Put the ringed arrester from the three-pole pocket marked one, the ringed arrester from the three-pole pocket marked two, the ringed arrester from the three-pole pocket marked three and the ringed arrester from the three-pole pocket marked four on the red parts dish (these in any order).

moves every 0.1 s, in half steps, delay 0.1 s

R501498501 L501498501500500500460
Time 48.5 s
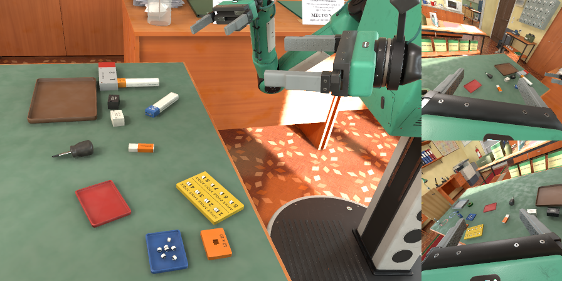C535 R509579483438528427432527568110e572642564 L530552380409521537536491593110e611619322

L497508503499496499460
L488524505499488496460
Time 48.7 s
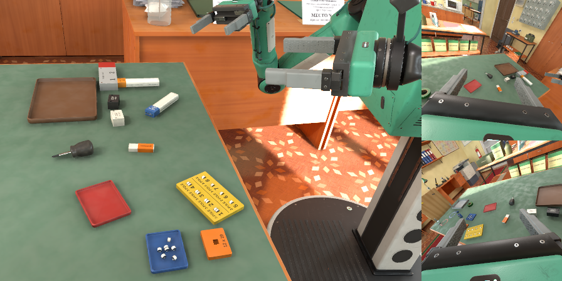C535 R509579483438528427432527568110e572642564 L530552380409521536535491593087e611619322

L478546509499480490460
L471568513499474484465
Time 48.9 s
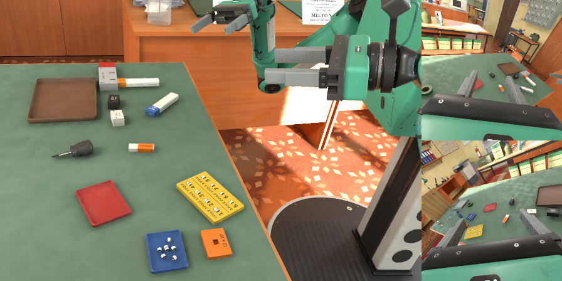C535 R509579482438528427432527568110e572642564 L528556381408523531530491595047e612619322

L466580513501472480500
L466584513502472479500
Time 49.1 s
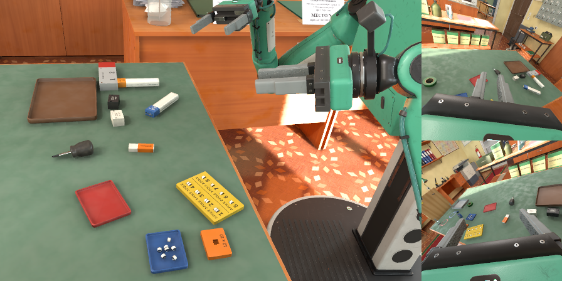C535 R509579483438528427432527568110e572642564 L524564382407529522519490598022e611619323

L471586513502472479500
L478586515499472479500
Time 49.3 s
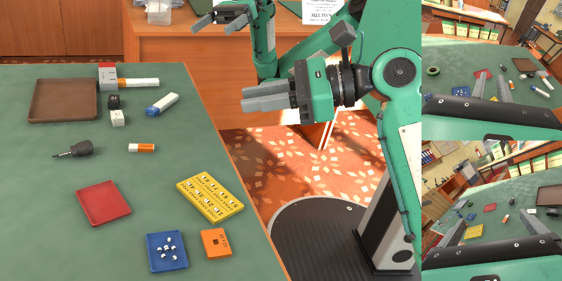C535 R509579483438528427432527568110e571642564 L520574383408537512508487599022e608621324

L482584516499472479500
L485584516501472477500
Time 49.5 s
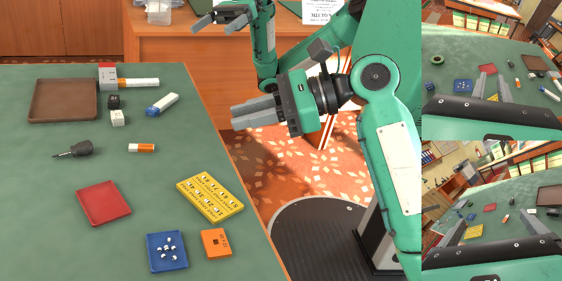C535 R509579482438528427432527568110e571642564 L518584385410544502497488599022e605623327

L488582517499472476500e459518533
L494582517498472477500e464498514
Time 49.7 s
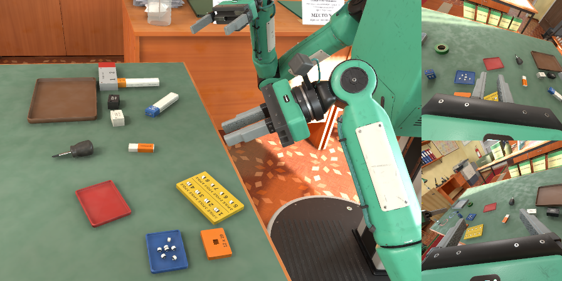C535 R509579483438528427432527568110e571642564 L516593387415552493485488598022e601626331

L498582515498470480500e469486505
L502582511499470482500e472486505
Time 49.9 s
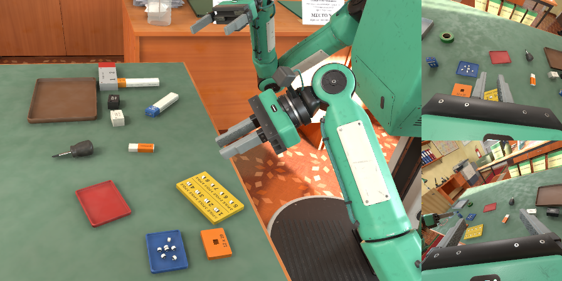C535 R509580483438528427432527568110e571642564 L515602389420558484474490596022e597626333

L507584510499470482500e469474496
L511586509498468483500e462454486
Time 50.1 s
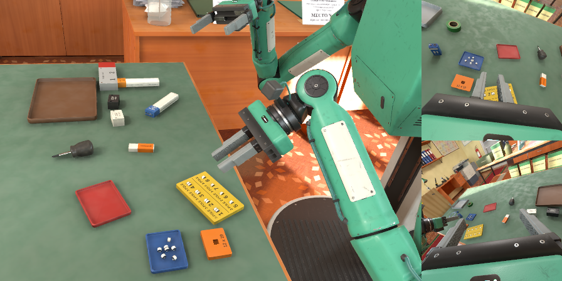C535 R509580483438528427432527568110e572642564 L515611390427563475462493592022e594624333

L512586508498468486500e459448486
L515584505498470489500e465460495
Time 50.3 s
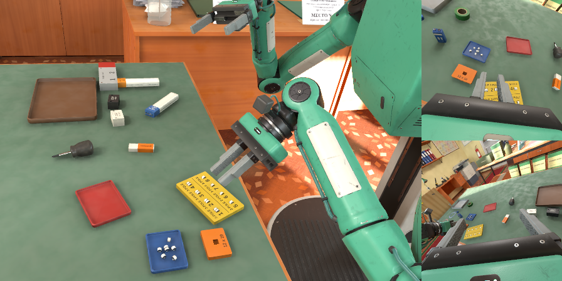C535 R509579483438528427432527568110e571642564 L516621391434567465451496587022e590620332

L514570503497476491500e472476502
L511548503500484494500e480488505
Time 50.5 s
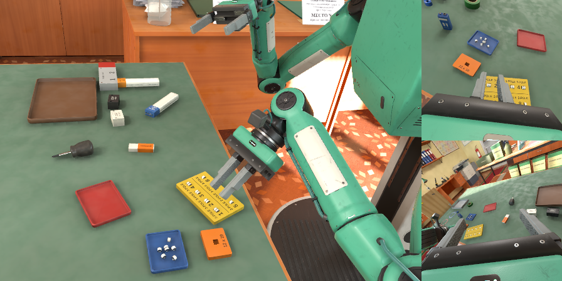C535 R509579483438528427432527568110e572642564 L517630391440568458441499581022e586615331

L508528503500492497500e490494504
L504510502
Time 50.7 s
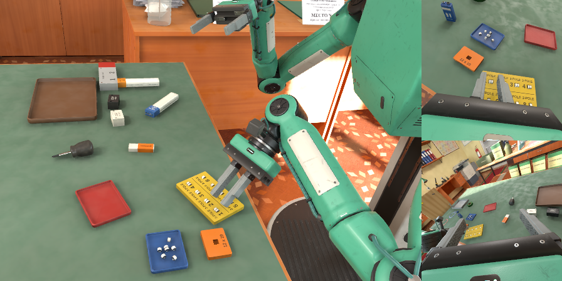C535 R509580483438528427432527568110e571642564 L518635391444569455437500578022e584614332

L501500501501500499500
hold
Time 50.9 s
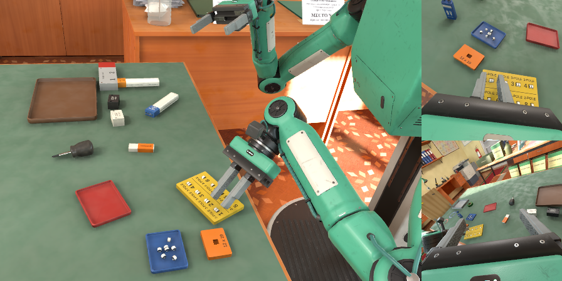C535 R509579483438528427432527568110e572642564 L518635391444569454437500578022e584613332

L501498501500500500500
L497502500
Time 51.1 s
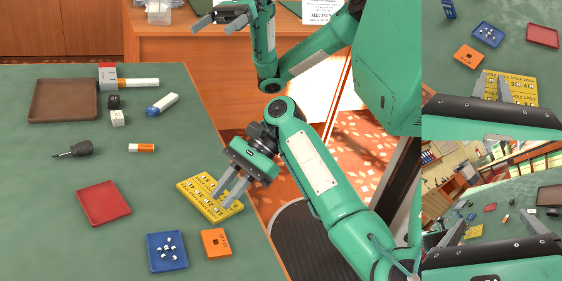C535 R509579483438528427432527568110e572642564 L518635391444569455437500578022e584613332

L492510497e497494497
L492514497e496492496
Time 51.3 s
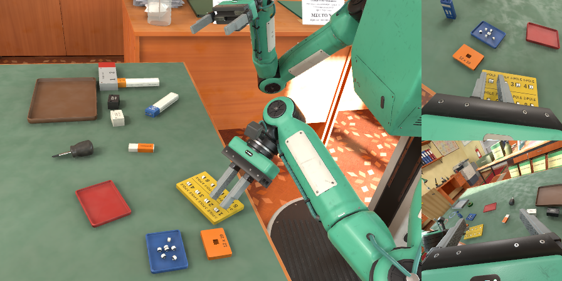C535 R509579483438528427432527568110e572642564 L518636391444569454437500578022e584613332

L497512497e499494499
L500508500e497492497
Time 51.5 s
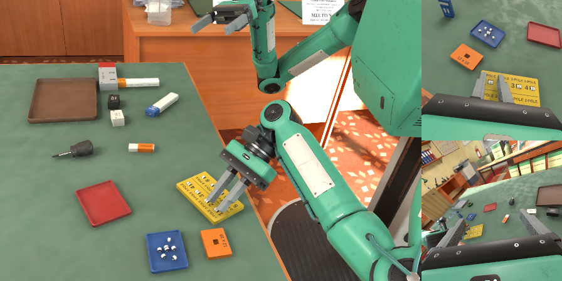C535 R509580483438528427432527568110e571642564 L517638391444569454437500578022e584613331

L501506501e494488497
L501504501e496492498
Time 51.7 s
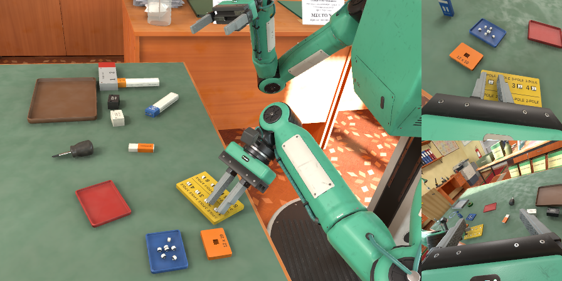C535 R509579483438528427432527568110e571642564 L517639391444569454437500578022e583612331

Le497496500
hold
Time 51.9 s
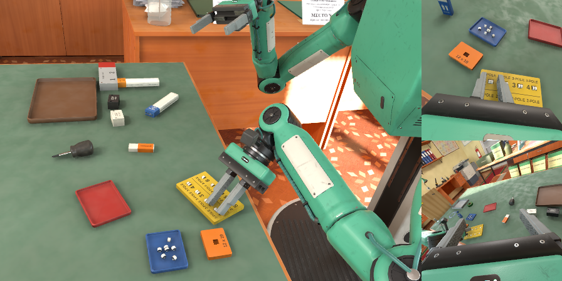C535 R509579483438528427432527568110e571642564 L517639391444569454437500578022e583611331

L503498500500500500485
hold
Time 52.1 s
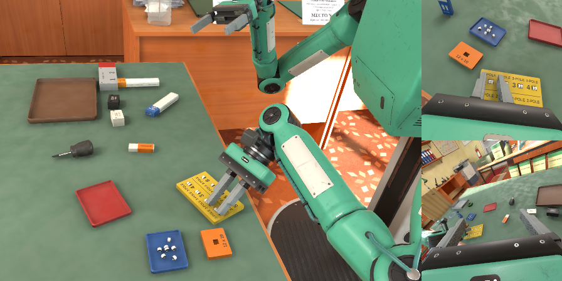C535 R509579483438528427432527568110e571642564 L517639391444569454437500578022e583610330

L500498500
hold
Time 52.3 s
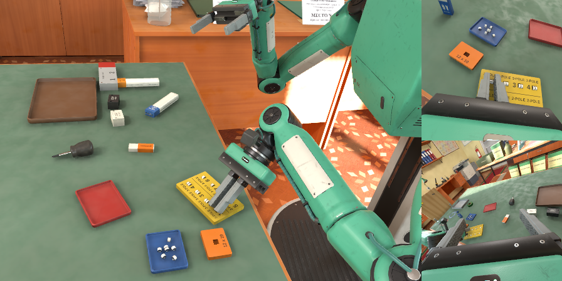C535 R509579483438528427432527568110e571642564 L517639391444569454437500578009e583610330

hold
L501492501500500500497
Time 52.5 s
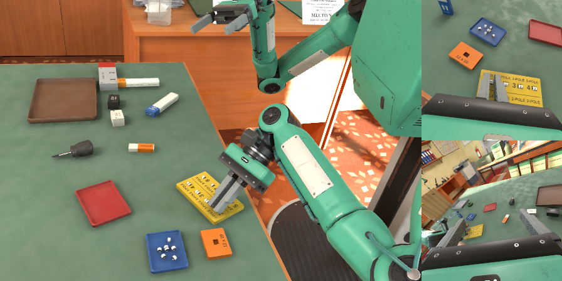C535 R509579483438528427432527568110e571642564 L516639391444569454437500578009e583610330

L503486500e492486500
L503478500e486474497
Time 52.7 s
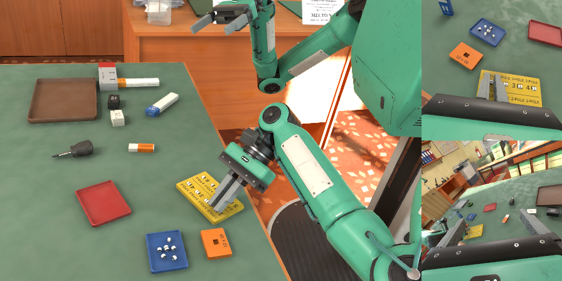C535 R509579483438528427432527568110e571642564 L516638391444569454437500578009e582609330

L503472500e482464495
L500474500e485470495
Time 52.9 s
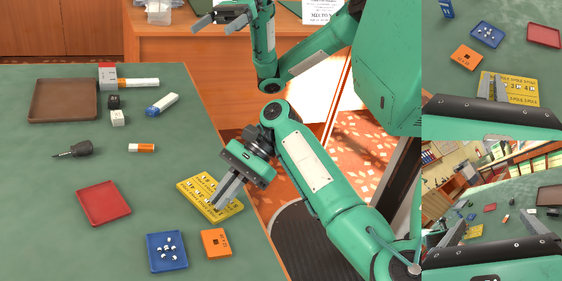C535 R509579483438528427432527568110e571642564 L517636391444569454437500578009e581608330

Le493486498
hold
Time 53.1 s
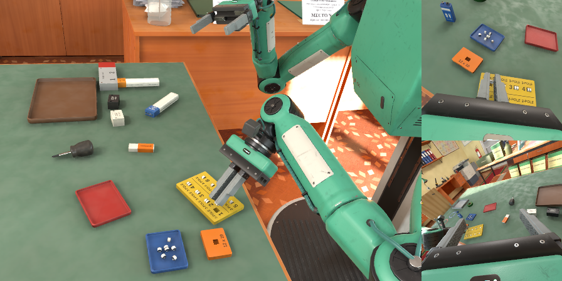C535 R509579483438528427432527568110e572642564 L516634391444569454437500578009e580604329

hold
hold
hold
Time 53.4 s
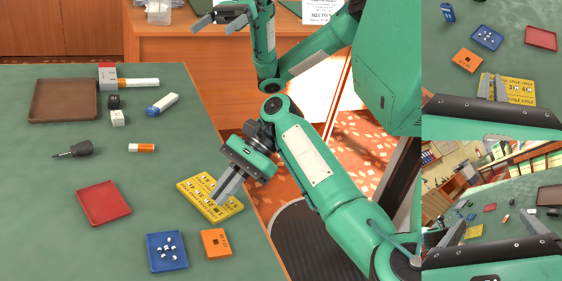C535 R509579483438528427432527568110e572642564 L516634391444569454437500578009e580604329

L504498502
L504496502
hold
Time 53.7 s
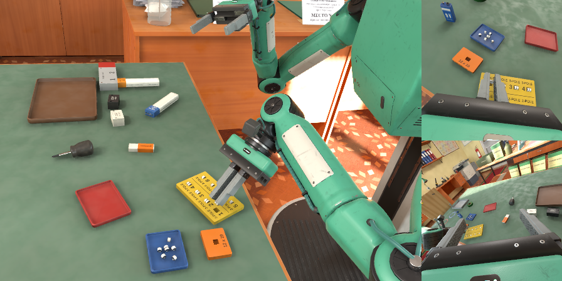C535 R509579483438528427432527568110e572642564 L517634391444569454437500578009e580604329

hold
L499498501
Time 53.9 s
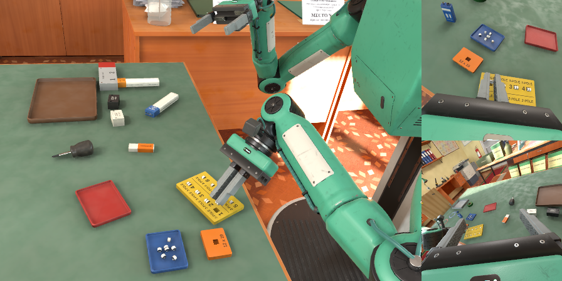C535 R509579483438528427432527568110e572642564 L517634391444569454437500578009e580604329

L479494501499502501500e487482498
L455490501500506503500e476462501
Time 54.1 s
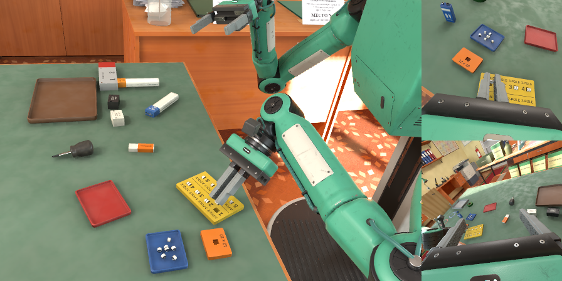C535 R509579483438528427432527568110e572642564 L516634391444569455437500578009e580604329

L428488502498512504500e469444499
L411488501497516506500e473454500
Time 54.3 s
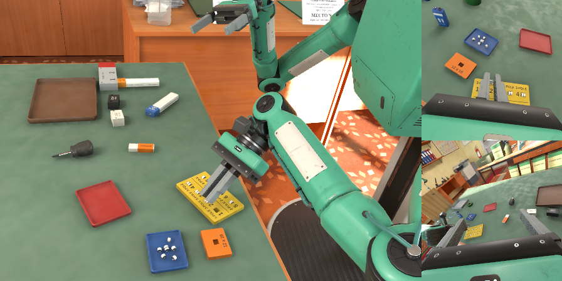C535 R509579483438528427432527568110e572642564 L510633391442568456439500579009e577600329

L400488501497520506500
L397490501497524506500
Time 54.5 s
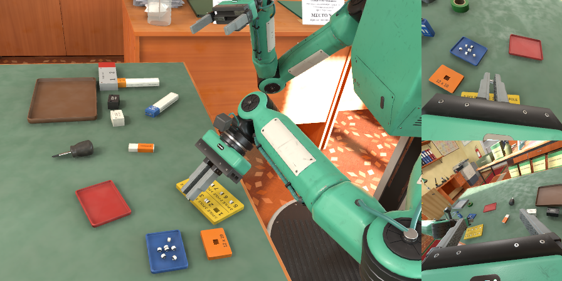C535 R509579483438528427432527568110e571642564 L499632391438567459445500583009e574594329

L397492501497526508500
L398496502497526508500
